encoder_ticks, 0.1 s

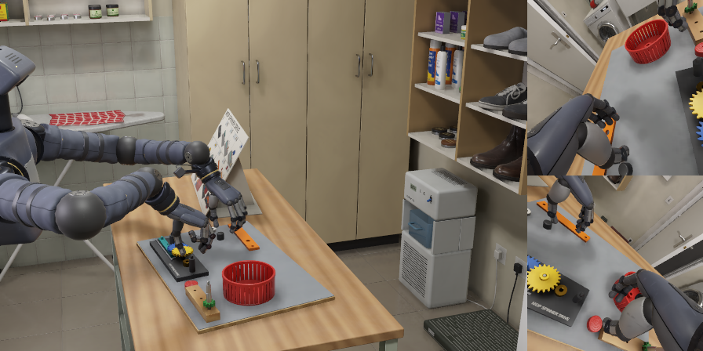R joints 100 54 -104 124 58 -66 68, 506 -172 115, 0 -1 -100, 98 18 0, 34, tips 15 22 125, 24 71 125, 7 72 126, -10 41 66, -21 39 60. L joints 71 28 -69 86 66 -64 9, 616 42 78, 0 0 -100, -71 71 0, 45, tips 15 -17 124, 21 -77 126, 4 -77 125, -12 -78 122, -27 -80 109. Torso joints 677. Base. Camera 399 -1708 828, 18 93 -32, 98 -19 -1
3191,2666,870,3460,2703,1298,2826,34,15,22,125,24,71,125,7,72,126,-10,41,66,-21,39,60,2853,2365,1264,3029,2804,1323,2155,45,15,-17,124,21,-77,126,4,-77,125,-12,-78,122,-27,-80,109,677,0,0,2048

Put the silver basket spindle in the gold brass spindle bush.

3227,2758,849,3442,2754,1344,2713,29,15,23,125,24,68,125,7,69,126,-10,41,66,-22,39,59,2853,2366,1264,3030,2801,1325,2156,45,15,-16,124,21,-77,126,4,-77,125,-12,-78,122,-27,-80,109,676,0,0,2048
